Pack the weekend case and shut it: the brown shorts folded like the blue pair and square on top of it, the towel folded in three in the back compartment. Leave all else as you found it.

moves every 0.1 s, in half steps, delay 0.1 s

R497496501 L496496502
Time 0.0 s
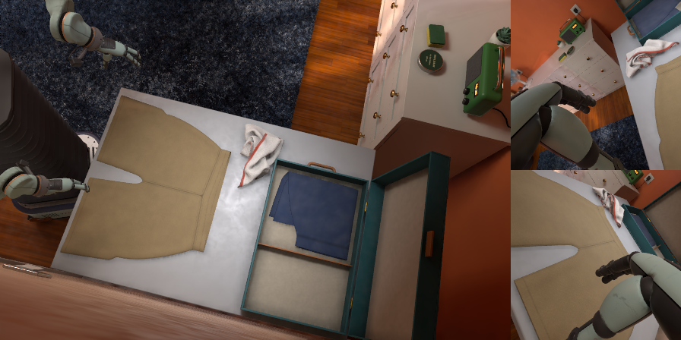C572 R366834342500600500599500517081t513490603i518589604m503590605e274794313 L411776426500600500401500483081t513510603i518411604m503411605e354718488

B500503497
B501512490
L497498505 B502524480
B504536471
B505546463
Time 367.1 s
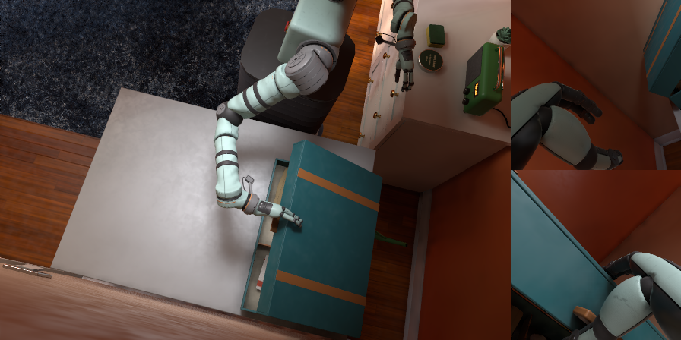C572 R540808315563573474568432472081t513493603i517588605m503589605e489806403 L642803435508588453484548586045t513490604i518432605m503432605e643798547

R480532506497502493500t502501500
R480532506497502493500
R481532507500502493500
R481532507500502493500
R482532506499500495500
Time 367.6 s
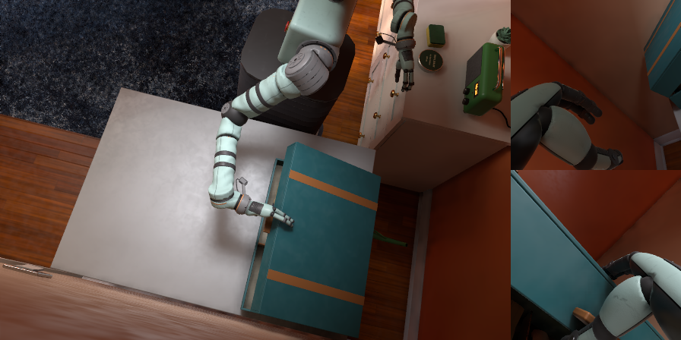C572 R536816316568567471562426473081t514494603i517588605m503589605e493810406 L642803435508588453484548586045t513490604i518432605m503432605e643798547

R484534504499500495500
R485534505499502495500
R485532505499502495500
R487530506498502496500
R490526505498502496500
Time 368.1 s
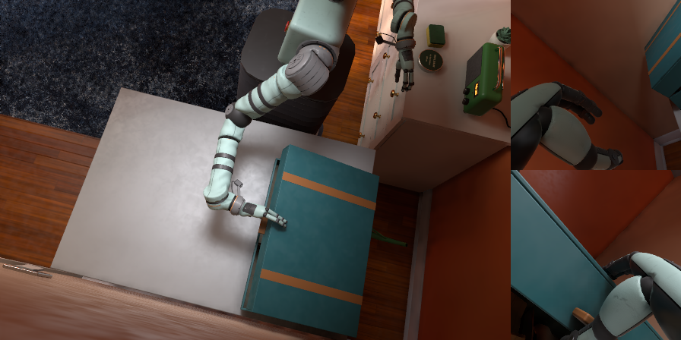C572 R532824317571562468556422474081t514494603i517588605m503589605e496813407 L642803435508588453484548586045t513490604i518432605m503432605e643798547

R491522504t500501501
R491518504501500498500
R493512503
Rt500502500
hold
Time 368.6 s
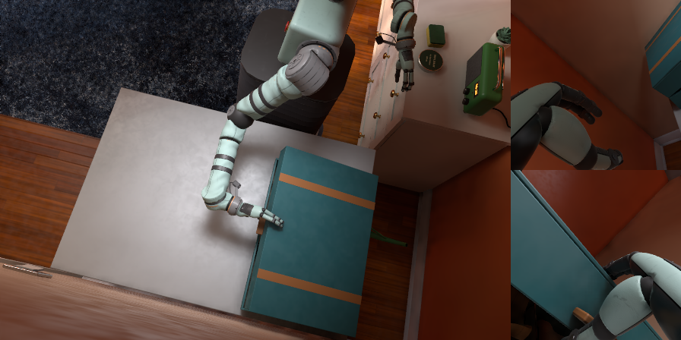C572 R531829318573560467554420474081t514493604i517588605m503589605e498814407 L642803435508588453484548586045t513490604i518432605m503432605e643798547

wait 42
R497504501
R496506502500500500500
R495508501
R495510501498500499500
R493510503499500497500
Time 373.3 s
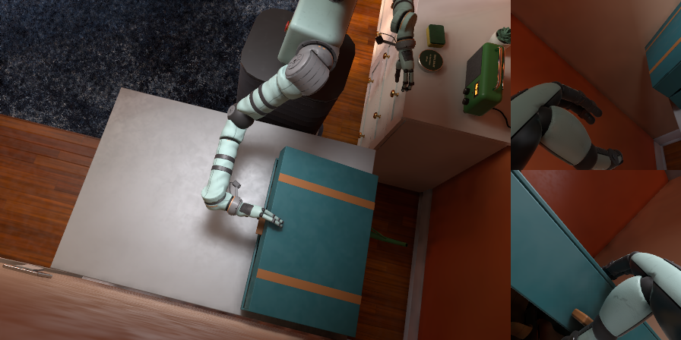C572 R531829318573560466554420475081t514493603i517588605m503589605e499815406 L642803435508588453484548586045t513490604i518432605m503432605e643798547

R493512503t499502500
R493512503499500497500
R492514502
R492514502
R493512503499500497500
